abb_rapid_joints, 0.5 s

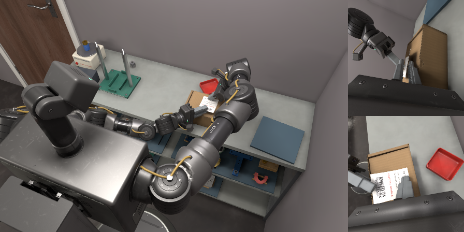R joints 87 19 -115 43 -50 44 38, 685 -192 101, 0 53 -85, 100 1 0, 0. L joints 43 -1 -88 75 31 -27 -42, 601 -187 106, 79 -61 -12, -16 0 -99, 13. Torso joints 739. Base. Camera -173 -398 1123, 54 26 -80, 38 -92 -4
T_ROB_R: MoveAbsJ [87.3,18.6,-114.9,43.4,-49.8,43.9,38.4], vmax, fine, tool0;
T_ROB_R: g_MoveTo 0.0;
T_ROB_L: MoveAbsJ [43.5,-1.5,-87.8,74.6,31.3,-27.4,-42.3], vmax, fine, tool0;
T_ROB_L: g_MoveTo 13.3;
Set_torso [739.1];
Set_base [0.0,0.0,0.0];

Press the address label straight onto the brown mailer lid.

T_ROB_R: MoveAbsJ [87.1,18.2,-115.3,42.7,-49.7,44.3,38.4], vmax, fine, tool0;
T_ROB_L: MoveAbsJ [41.8,2.7,-91.7,84.6,36.4,-30.9,-46.5], vmax, fine, tool0;
Set_base [0.1,0.0,0.0];
